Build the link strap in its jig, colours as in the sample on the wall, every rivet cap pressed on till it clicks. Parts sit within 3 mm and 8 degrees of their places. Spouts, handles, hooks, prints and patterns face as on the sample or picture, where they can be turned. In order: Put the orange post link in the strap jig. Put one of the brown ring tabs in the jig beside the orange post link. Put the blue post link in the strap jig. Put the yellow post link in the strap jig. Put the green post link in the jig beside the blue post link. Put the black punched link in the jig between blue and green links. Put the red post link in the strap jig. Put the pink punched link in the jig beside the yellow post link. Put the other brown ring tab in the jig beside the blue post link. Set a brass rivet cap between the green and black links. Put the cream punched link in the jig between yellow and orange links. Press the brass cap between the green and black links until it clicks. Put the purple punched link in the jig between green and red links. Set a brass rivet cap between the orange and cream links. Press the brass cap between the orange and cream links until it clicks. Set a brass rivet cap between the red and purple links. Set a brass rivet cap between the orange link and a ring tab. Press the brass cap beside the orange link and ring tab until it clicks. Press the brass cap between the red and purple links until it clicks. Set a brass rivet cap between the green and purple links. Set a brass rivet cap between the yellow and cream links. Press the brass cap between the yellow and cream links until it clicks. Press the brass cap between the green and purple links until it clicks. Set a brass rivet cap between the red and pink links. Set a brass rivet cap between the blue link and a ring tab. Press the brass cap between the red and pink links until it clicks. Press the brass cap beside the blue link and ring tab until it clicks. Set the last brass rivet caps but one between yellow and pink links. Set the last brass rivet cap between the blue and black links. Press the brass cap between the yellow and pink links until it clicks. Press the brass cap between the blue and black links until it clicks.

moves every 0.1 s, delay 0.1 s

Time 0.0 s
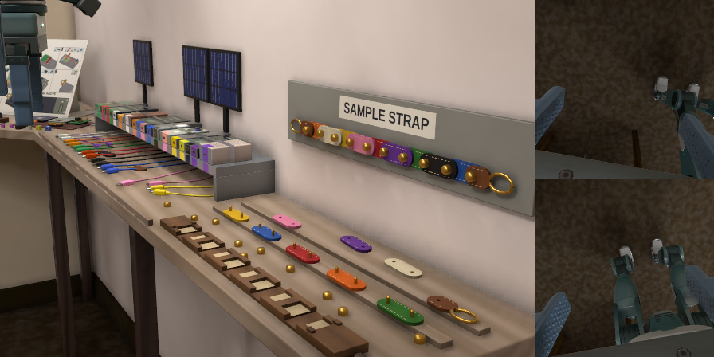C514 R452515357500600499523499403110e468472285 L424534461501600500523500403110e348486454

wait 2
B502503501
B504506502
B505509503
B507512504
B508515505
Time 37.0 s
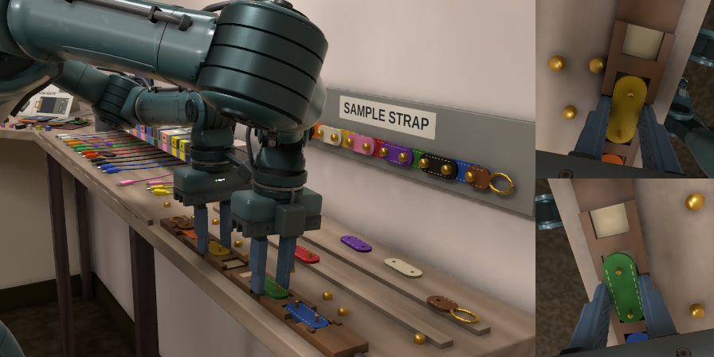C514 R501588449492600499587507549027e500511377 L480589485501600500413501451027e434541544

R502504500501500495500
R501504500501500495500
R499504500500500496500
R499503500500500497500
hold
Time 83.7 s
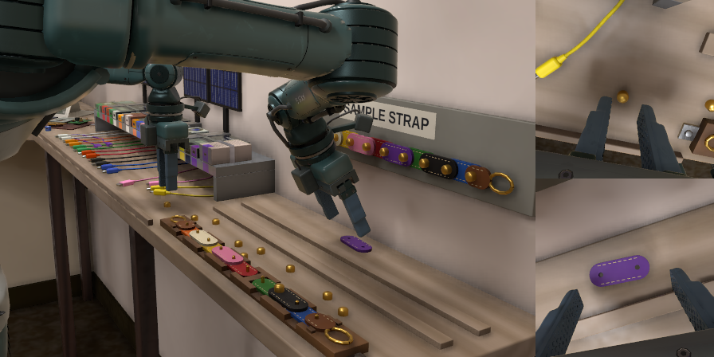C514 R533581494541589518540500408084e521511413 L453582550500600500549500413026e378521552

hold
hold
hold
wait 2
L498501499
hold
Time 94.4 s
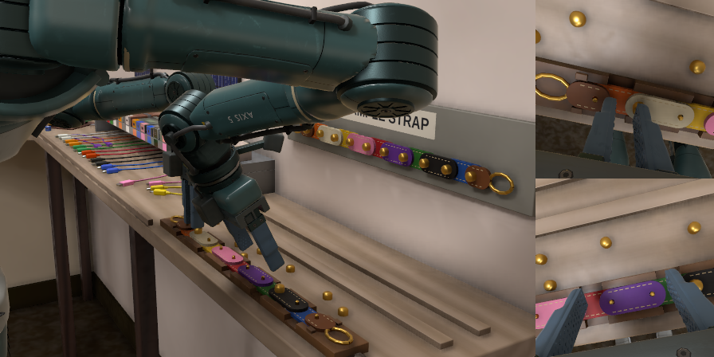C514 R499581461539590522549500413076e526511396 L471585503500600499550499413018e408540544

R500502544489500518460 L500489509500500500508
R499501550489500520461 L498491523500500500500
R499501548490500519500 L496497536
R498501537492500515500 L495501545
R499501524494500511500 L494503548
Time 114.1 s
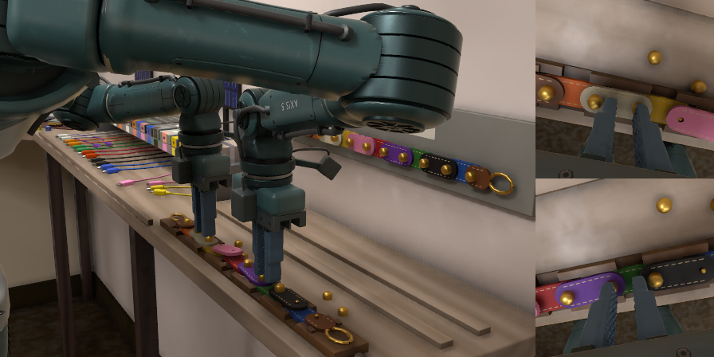C514 R500585450500600503550502413017e528513381 L476585493503600500550498413017e418541541

hold
R501517498 L499518501
R501513498 L499514501
R501508499 L499509500
R501502499497500500500 L500503500
R502497499 L501497501
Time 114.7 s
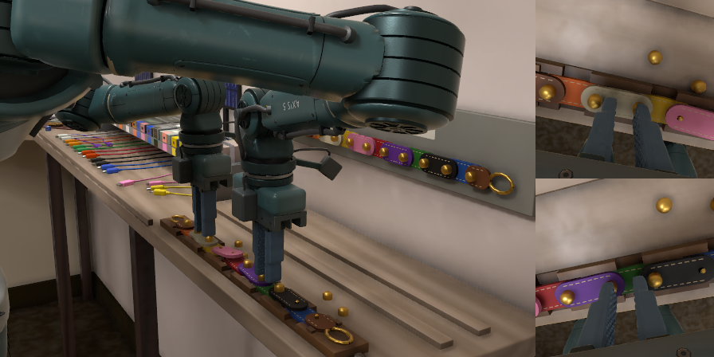C514 R500585450500600502550502413018e528513381 L476585493501600499550499413018e418541541

R505492499 L503492501
R514490498 L513490502
R525492497500500500508 L523493504500500500508
R536498496 L529499506
R541502495 L528502505
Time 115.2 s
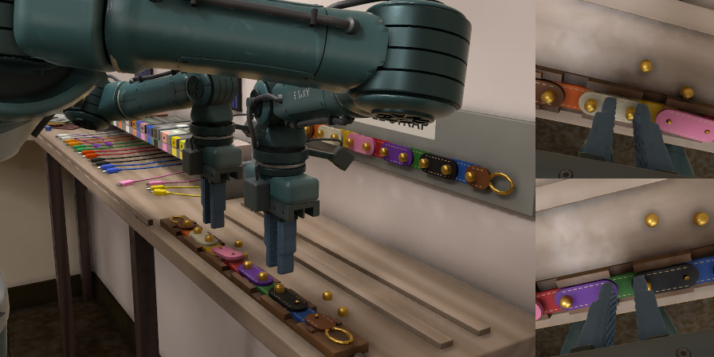C514 R506581449500600500550500413021e528510379 L481582494500600500550500413021e423540540

R532503496 L519503503
R520502497500500499500
R508502499 L502501501
R503501500
L500501500
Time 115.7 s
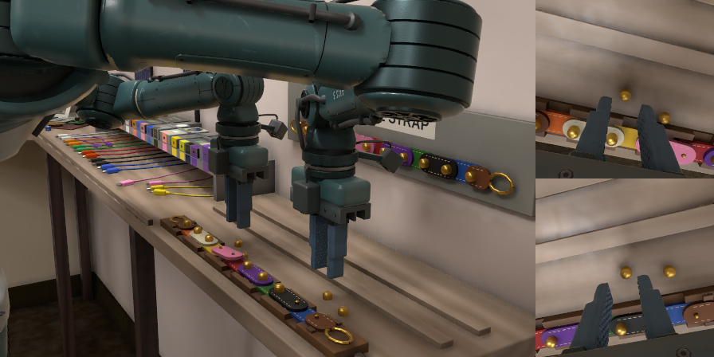C514 R520582448500600500550500413026e528509375 L489582496500600500550500413026e428539538

hold
hold
hold
R500505500 L500505500
R500509500 L500509500
R500514499 L499514499
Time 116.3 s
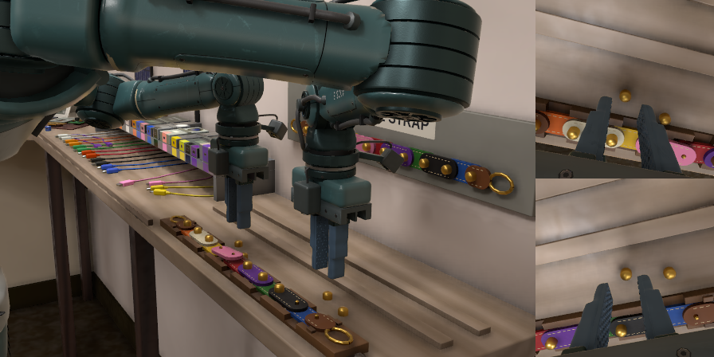C514 R520582448500600500550500413026e528509375 L489583496500600500550500413026e427539538

R500516499 L499516499
R499516499 L500516499
R499514500 L500513499
R500509499 L499508500
L500503500
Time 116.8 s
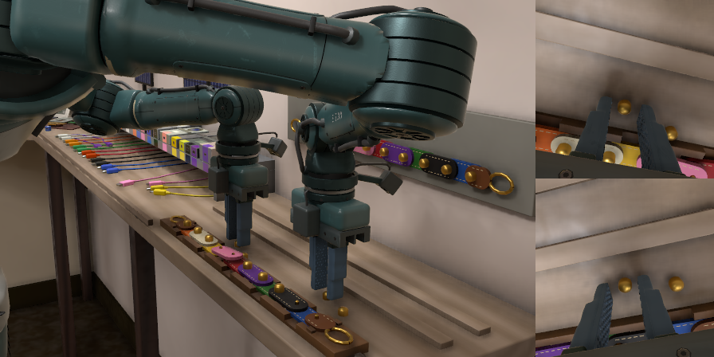C514 R520590447500600500550500413026e528513376 L489591495500600500550500413026e426542536

hold
hold
R500500500500500500474 L500500501500500500474
hold
L500500500
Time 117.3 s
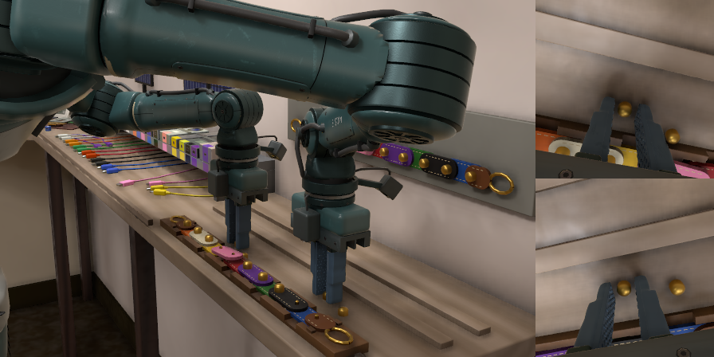C514 R520590447500600500550500413016e528513376 L489591495500600500550500413016e426542536

hold
R500499501 L500499500
R500492501 L500492500
R500483499 L500484499
R499479492 L500480492e508492501
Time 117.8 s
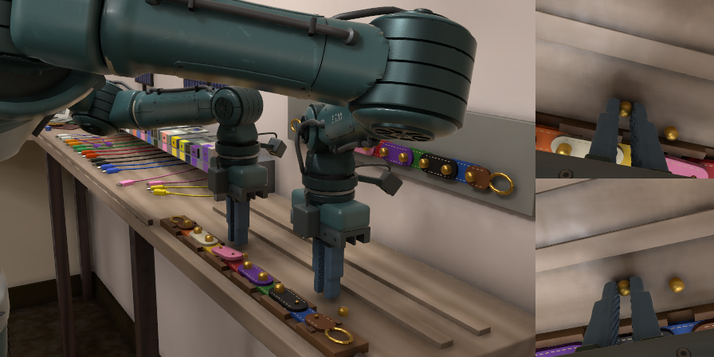C514 R520588447500600500550500413012e528513376 L489589495500600500550500413012e426542537

R496482483 L500481482
R493488469 L500488467
R490495457 L499496456e525499485
R490499456 L498500454e525498484
R492500464 L499499461
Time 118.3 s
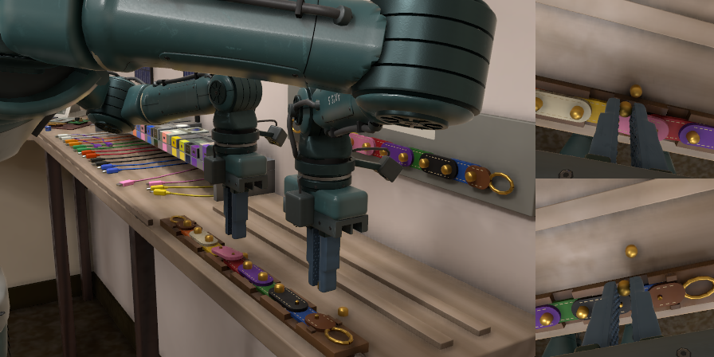C514 R516582431500600501550500413012e525508358 L489582478500600500550500413012e436540531

R495500478 L499500475
R497501490 L500501488
R499501497
L500500499
hold
hold
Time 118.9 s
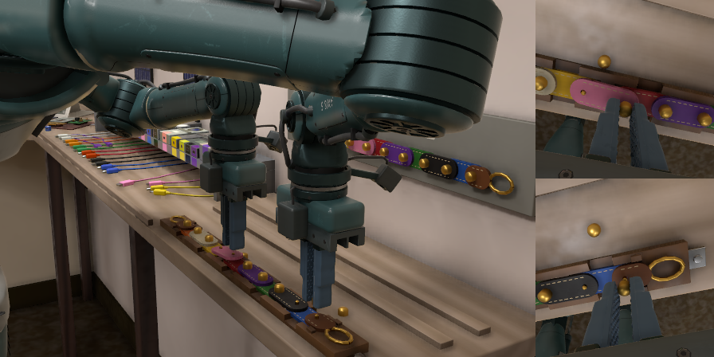C514 R515582425500600500550500413012e523507353 L488582471500600500550500413012e440541528

R500503500 L500502500
R500506500 L500505500
R500507500 L500506500
R500507500 L500506501
R500506500 L500506501
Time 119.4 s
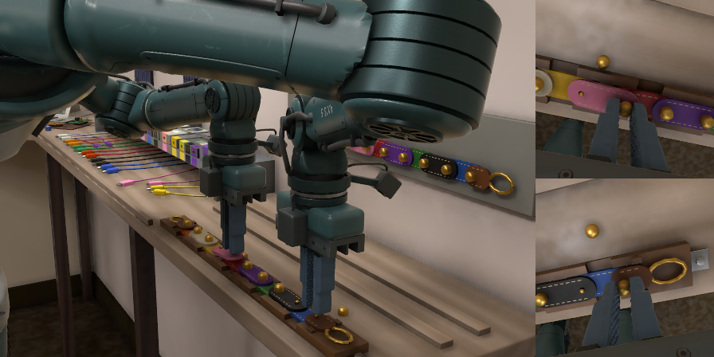C514 R515584425500600500550500413012e523508353 L488584471500600500550500413012e439542527

R500505500 L500506500
R500505500 L500504499
R500505500 L500504499
L500505499
L500506499
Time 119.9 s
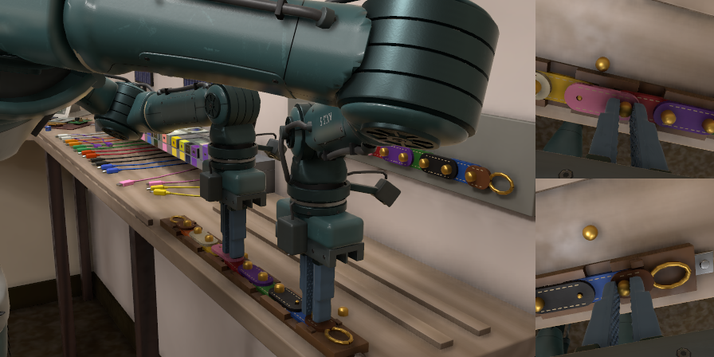C514 R515586425500600500550500413012e523509353 L488586471500600500550500413012e439542527

L500507499
hold
hold
hold
L500503499
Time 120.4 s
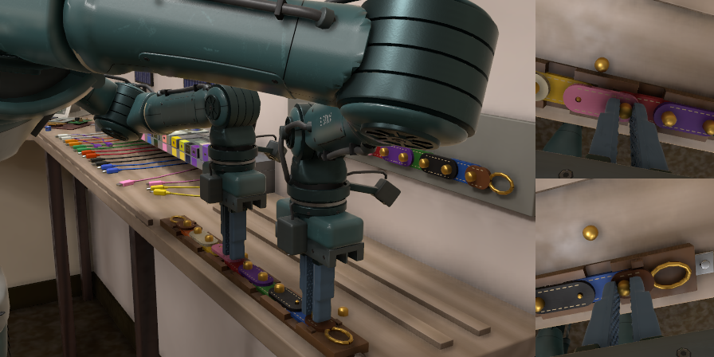C514 R515586425500600500550500413012e523510353 L488586471500600500550500413012e439543527

L500502499
L501499499
hold
L501500499
L501502500
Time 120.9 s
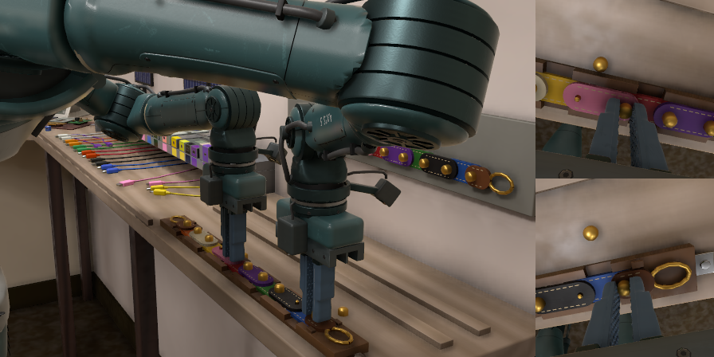C514 R515586425500600500550500413012e523510353 L488587471500600500550500413012e439543527

L500502500
hold
hold
R500500500
hold
hold
